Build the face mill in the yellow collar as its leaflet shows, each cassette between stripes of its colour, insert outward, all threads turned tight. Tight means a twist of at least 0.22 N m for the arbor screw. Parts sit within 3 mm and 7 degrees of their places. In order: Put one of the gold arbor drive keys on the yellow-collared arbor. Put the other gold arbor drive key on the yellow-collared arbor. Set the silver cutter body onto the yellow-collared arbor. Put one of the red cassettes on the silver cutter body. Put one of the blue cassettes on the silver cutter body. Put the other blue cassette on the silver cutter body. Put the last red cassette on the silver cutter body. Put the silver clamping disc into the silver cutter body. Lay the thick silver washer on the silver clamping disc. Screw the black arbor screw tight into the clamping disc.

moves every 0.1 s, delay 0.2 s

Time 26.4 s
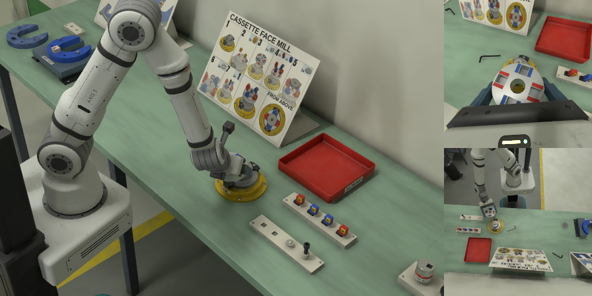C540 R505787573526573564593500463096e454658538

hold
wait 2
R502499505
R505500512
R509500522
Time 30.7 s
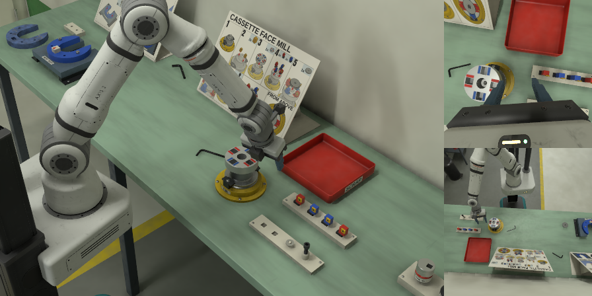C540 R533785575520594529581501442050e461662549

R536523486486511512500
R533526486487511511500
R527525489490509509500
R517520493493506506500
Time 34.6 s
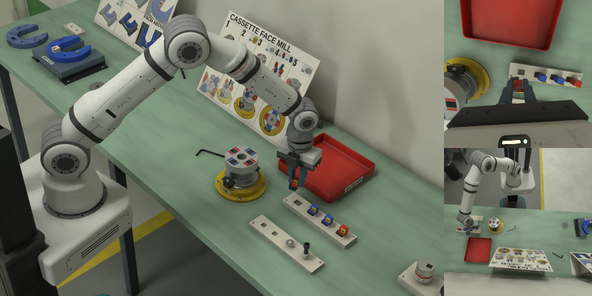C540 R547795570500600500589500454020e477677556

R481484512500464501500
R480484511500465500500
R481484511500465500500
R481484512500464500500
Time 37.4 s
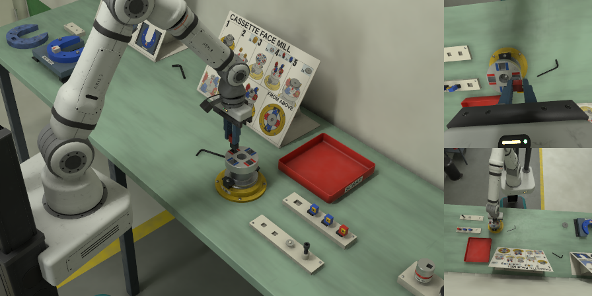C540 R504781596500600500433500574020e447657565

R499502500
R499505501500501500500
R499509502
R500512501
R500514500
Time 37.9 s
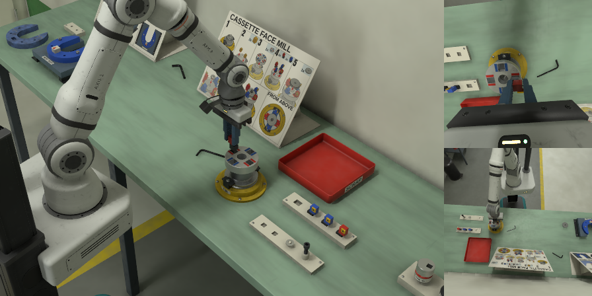C540 R504784597500600500434500575020e448657565

R500513500
R499511500
R499507500
hold
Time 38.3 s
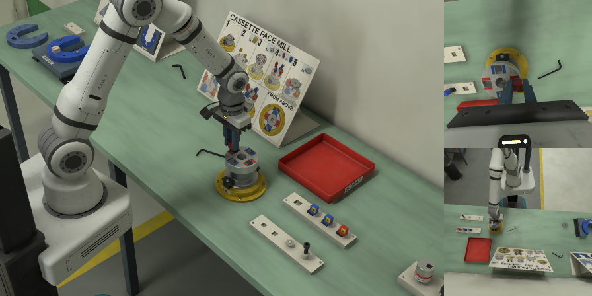C540 R504789597500600500434500575020e451660567

hold
R499502500500501500510
hold
hold
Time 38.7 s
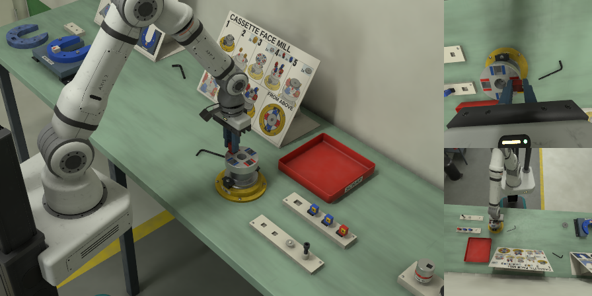C540 R504789597500600499434501575020e451660567

hold
R500497499
R500493499
R501486499
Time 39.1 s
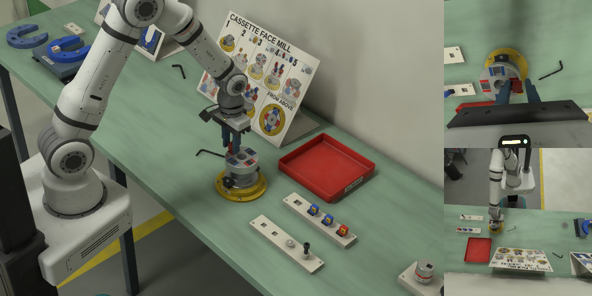C540 R504789597500600499434501575030e451660567

R503480498
R509478494
R517480488
R527489481500499501508
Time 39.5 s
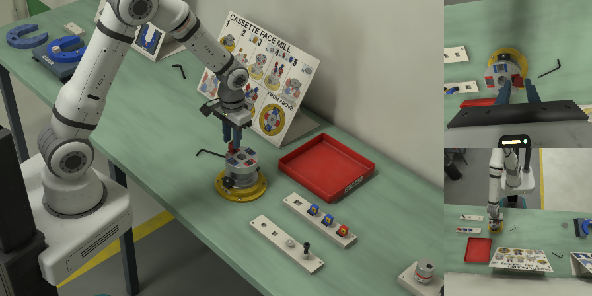C540 R506782595500600500434500575030e448657565

R537499474
R544509469
R547514467
R547517467
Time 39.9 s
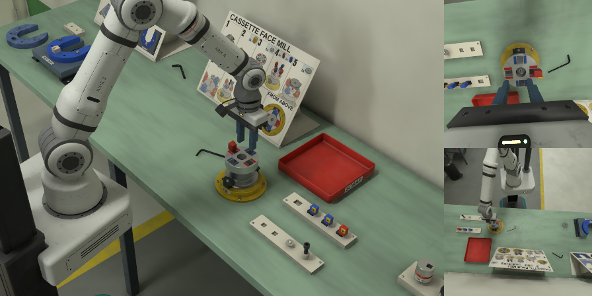C540 R519781586499600500434499575038e455660561

R547518467
R548519466
R548519466499499499500
R546519467
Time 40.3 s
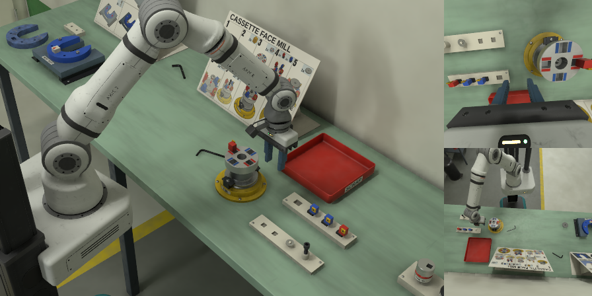C540 R539788573499600500434499575038e470670556

R544519470
R537520474
R529519480
R518516487
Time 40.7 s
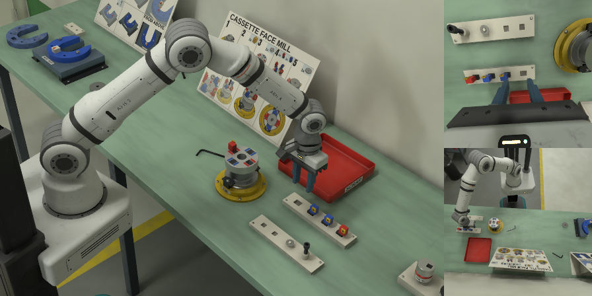C540 R556796561499600500433500574038e482682551

R509512494
R503507498
hold
R500500500
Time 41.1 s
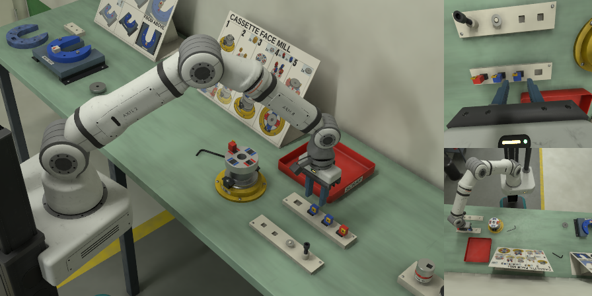C540 R562802558500600500433500574038e487688549

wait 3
R500504500
R500510500
R501517501
R501519501
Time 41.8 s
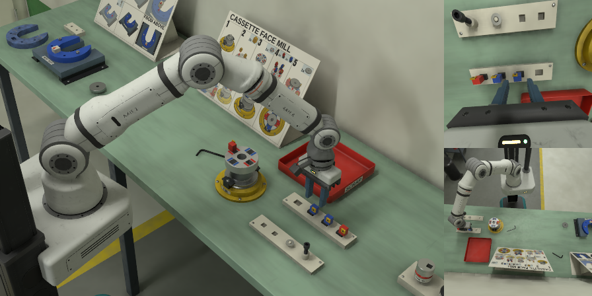C540 R561803558500600500433500574038e487689550

R500517500
R500511500
R500506500
R500502500
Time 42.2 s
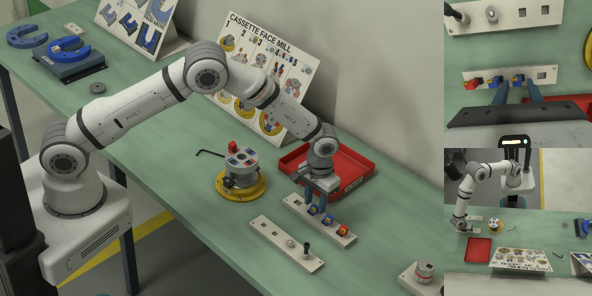C540 R562810558500600500433500574038e490693550

hold
R500499500500500500462
hold
R500500500
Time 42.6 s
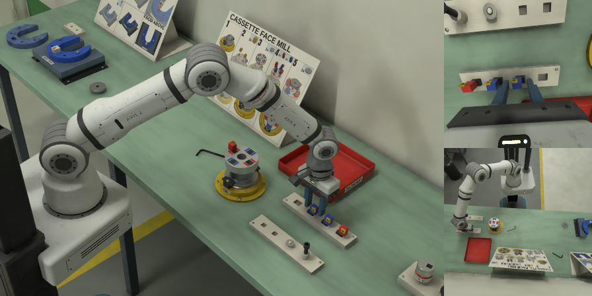C540 R562811558500600500433500574038e490693550

hold
hold
hold
hold
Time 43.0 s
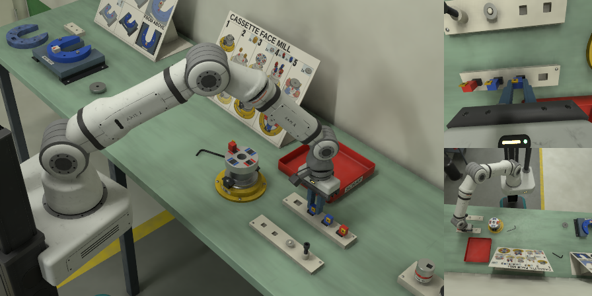C540 R562811558500600500433500574019e490693550

hold
R499497500
R499493500
R499486500
R498481501500499500500
R495476504500495500500
R491473509500490500500
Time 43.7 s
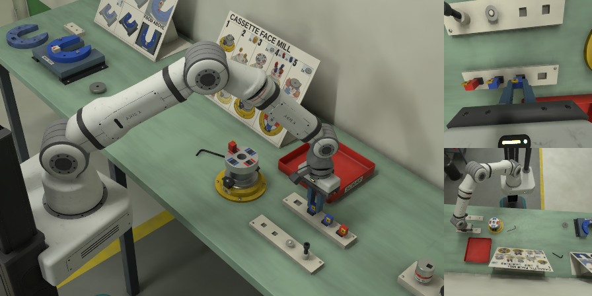C540 R561806558500600500433500574019e488690550

R484474515500483500500
R477475521500477501500
R472476526500471501500
R468477530500467500500
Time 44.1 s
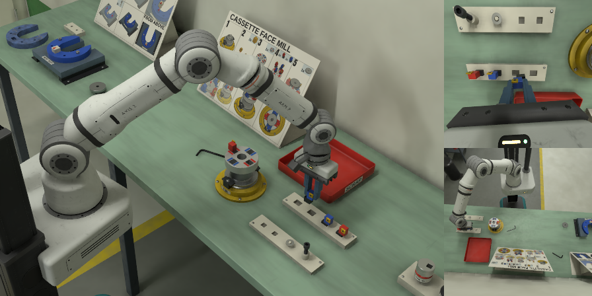C540 R557797562500600500421500561019e481681552

R467478531500465500500
R466478531500465501500
R467479531500465501500
R466480531500466500500
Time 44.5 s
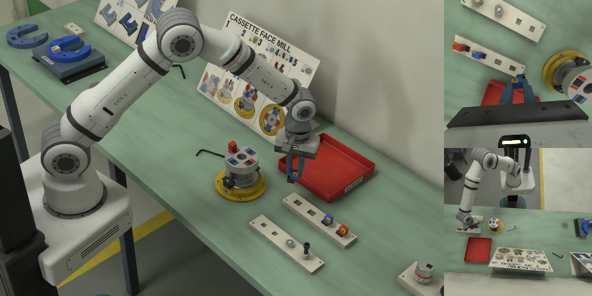C540 R544788574500600500402500519019e471671557

R466482531500466500500
R467484530499466501500
R470491528499467501500
R473496525500471500500
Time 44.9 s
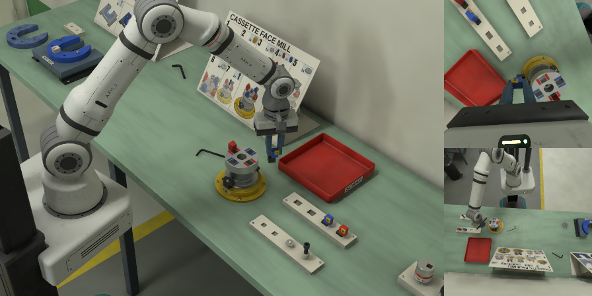C540 R530780586500600500404500471019e460664562

R478502519501478500500
R484505514500484500500
R492507508500491501500
R497506503
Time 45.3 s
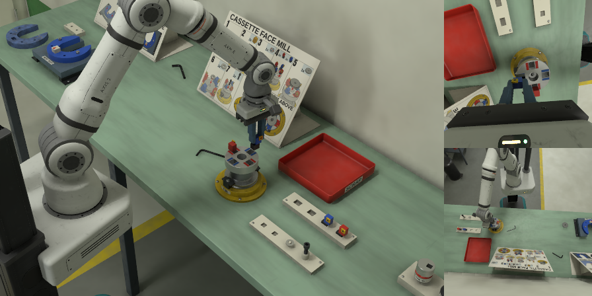C540 R520779595500600500421500438019e455661565

R500503500
hold
hold
hold
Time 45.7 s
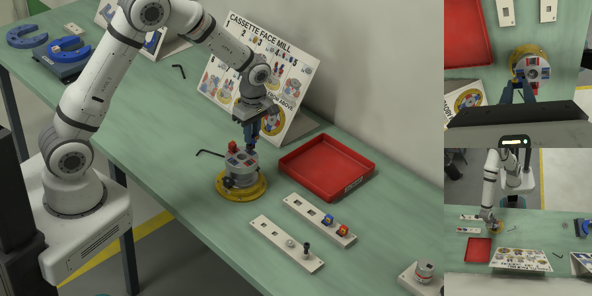C540 R518781597500600500425500434019e455662566

hold
R500502500
R500505501
R499510501
R499512501
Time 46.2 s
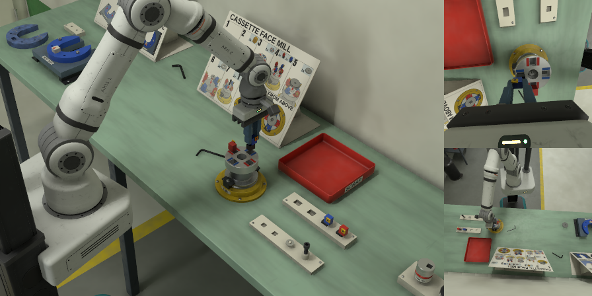C540 R518782597500600500425500434019e456662566

R500514500
R500513500
R500511500
R500507500
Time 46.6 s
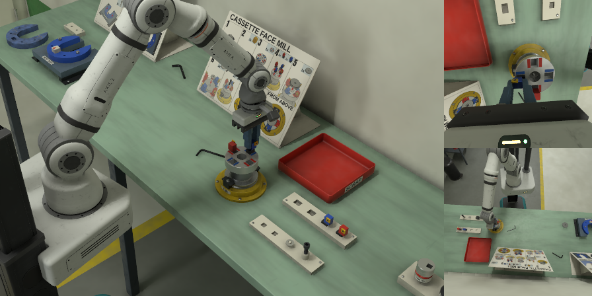C540 R518788597499600500425500434019e458664567

hold
hold
R500503500500500500511
hold
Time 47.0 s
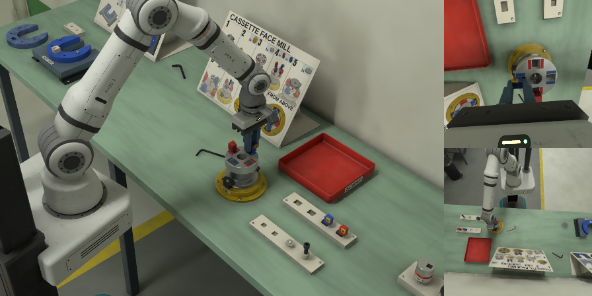C540 R518789597499600500425499434019e459665568

hold
hold
R499496499
R499493499
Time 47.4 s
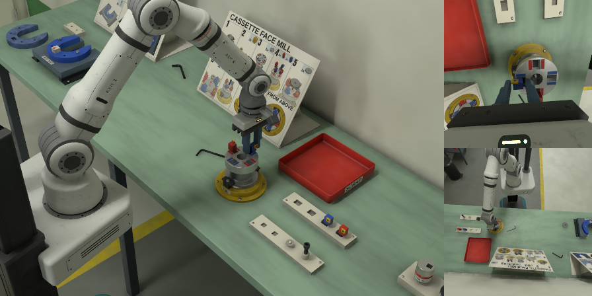C540 R518790597499600500425499434030e460665568

R501487499
R502480498
R508477493
R515481485
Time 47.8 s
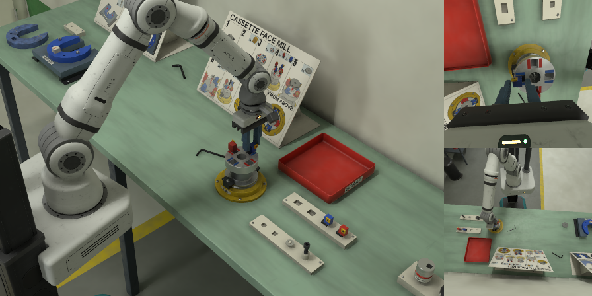C540 R519784597500600500425500434030e457663567

R525491475500500500508
R534503466
R539511461
R542515458
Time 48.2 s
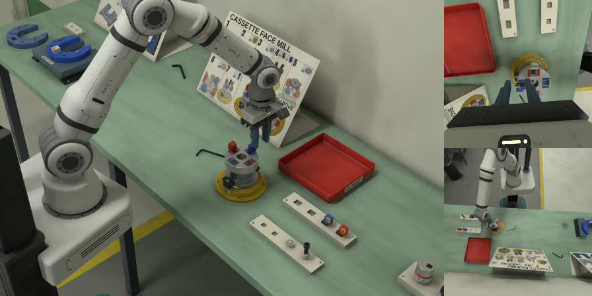C540 R528781588500600500425500434038e460664562

R542516458
R542517458
R542517458499499499500
R543517458
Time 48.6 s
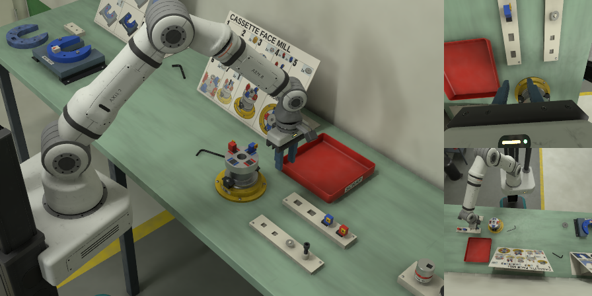C540 R547788569499600501425500434038e473673555

R541517459
R539518460
R534518466
R526518474
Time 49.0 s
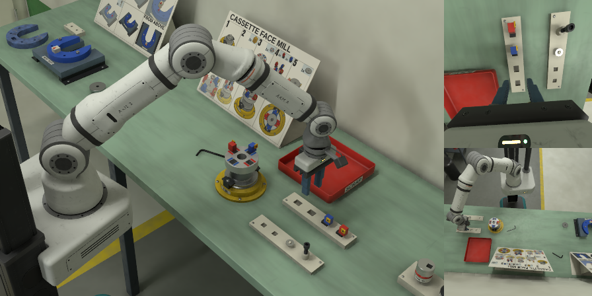C540 R562794555500600500426500433038e484685548

R517516484
R508512492
R503507497
hold
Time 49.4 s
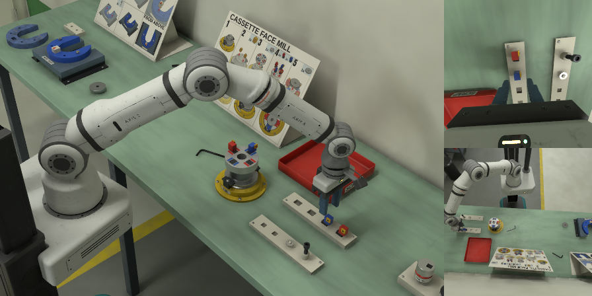C540 R570801547500600500426500433038e491694544

hold
R500500500
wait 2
R499504500
R499510501
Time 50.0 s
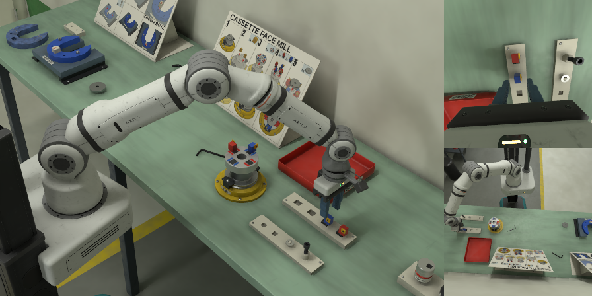C540 R570802547500600500425500433038e491694544

R499517501
R500520501
R500517500
R500512500
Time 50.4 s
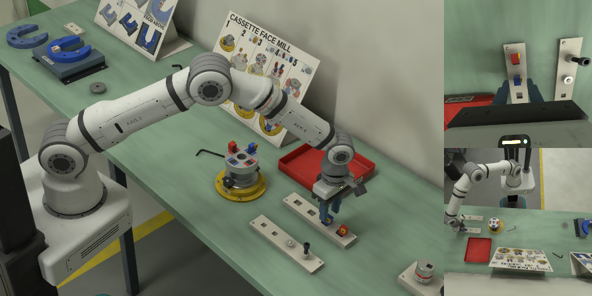C540 R570808547500600500425500433038e492697544

hold
hold
hold
R500500500500500500462
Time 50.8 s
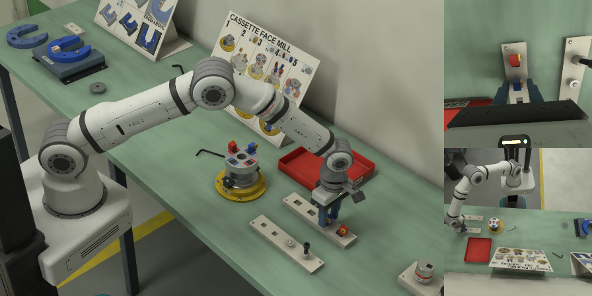C540 R570811547500600500425500433038e493699544

hold
hold
hold
hold
hold
